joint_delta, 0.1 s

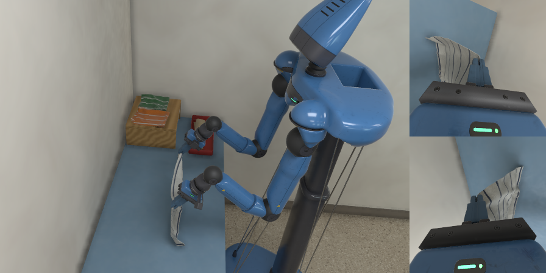R joints -20 5 127 -13 -95 -75, 527 -103 1131, 63 0 -78, -78 0 -63, 2. L joints 6 2 131 3 -94 -94, 527 246 1131, 63 0 -78, 78 0 63, 2. Torso joints 814. Base. Camera 471 1289 2245, -3 -81 -59, -100 -3 9

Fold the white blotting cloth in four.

R512508458511529500498 L495508456495530500498 B500500500
